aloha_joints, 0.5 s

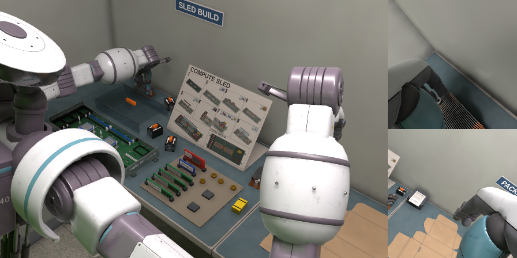R joints 2 81 62 119 90 -103 21, 430 -545 532, 0 0 -100, 100 0 0, 119, tips 21 -14 152, 30 130 154, 6 130 155. L joints 78 35 -59 48 28 -82 86, 898 542 31, -1 0 -100, -27 -96 0, 49, tips 21 -10 153, 21 -106 154, 9 -54 80. Torso joints 529. Base. Camera -291 -811 1133, 61 52 -60, 66 -75 2
[1.370, 0.612, -1.038, 0.830, 0.481, -1.429, 1.507, 0.42, 0.021, -0.010, 0.153, 0.021, -0.106, 0.154, 0.009, -0.054, 0.080, 0.039, 1.409, 1.080, 2.077, 1.574, -1.795, 0.370, 1.00, 0.021, -0.014, 0.152, 0.030, 0.130, 0.154, 0.006, 0.130, 0.155, 0.529, 0.000, 0.000, 0.000]

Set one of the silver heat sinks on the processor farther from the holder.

[1.382, 0.625, -1.028, 0.859, 0.483, -1.462, 1.497, 0.29, 0.023, -0.038, 0.150, 0.024, -0.078, 0.151, 0.009, -0.056, 0.079, 0.039, 1.407, 1.080, 2.078, 1.573, -1.796, 0.370, 1.00, 0.021, -0.014, 0.152, 0.030, 0.130, 0.154, 0.006, 0.130, 0.155, 0.529, 0.000, 0.000, 0.000]
